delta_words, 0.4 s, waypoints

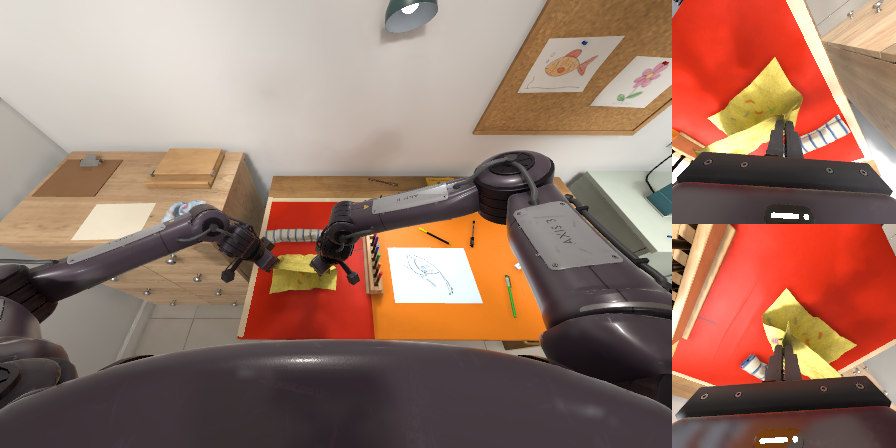R -33 667 292, -18 97 18, -71 1 -71, 2. L -202 662 300, 16 97 18, -76 0 65, 2. Base. Head 0 56. Camera 1529, 0 83 56, 100 0 0

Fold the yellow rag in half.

R down 16 away 29 tipnear 1 tipright 1 close 2 L down 18 away 31 tipaway 0 close 2 B500500500 E499500
